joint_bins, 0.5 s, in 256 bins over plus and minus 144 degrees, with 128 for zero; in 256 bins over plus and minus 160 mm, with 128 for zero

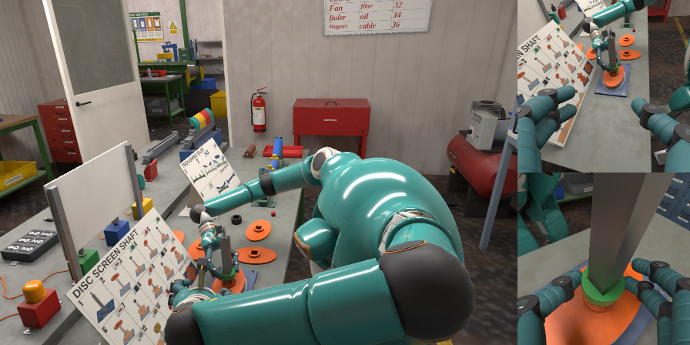R joints 39 56 -35 87 123 -84 -15, 381 -182 867, -34 80 -50, 86 48 18, 47, tips 0 -31 146, 12 38 146, -12 28 149. L joints 127 82 -132 104 7 54 154, 432 162 1093, -3 -88 -48, -98 13 -17, 61, tips 0 40 146, 12 -39 147, -12 -38 146. Torso joints 477. Base. Camera 386 726 1580, -12 -92 -38, -99 15 -4

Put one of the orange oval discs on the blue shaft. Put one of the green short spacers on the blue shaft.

128 126 127 125 127 128 126 62 128 133 127 128 128 128 128 128 128 128 128 128 128 128 128 128 123 128 128 128 128 128 128 128 128 128 128 128 128 128
